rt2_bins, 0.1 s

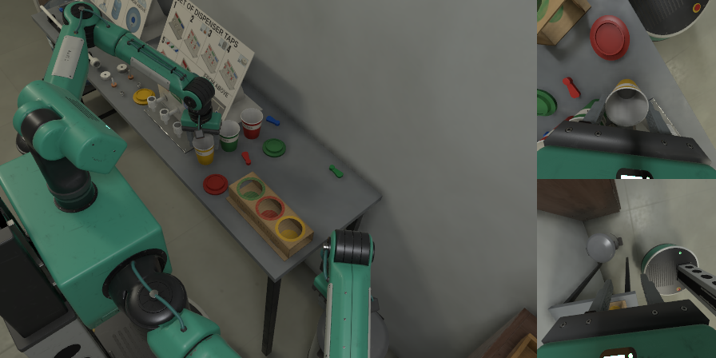R 403 -397 200, 1 1 -100, -100 0 -1, 51. L 479 242 73, 2 1 -100, -70 71 -1, 66. Base. Camera -11 -630 1189, 40 46 -79, 78 -62 4

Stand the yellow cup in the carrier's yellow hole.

0 128 128 128 128 128 128 137 128 128 138 127 129 128 109 128 128 128
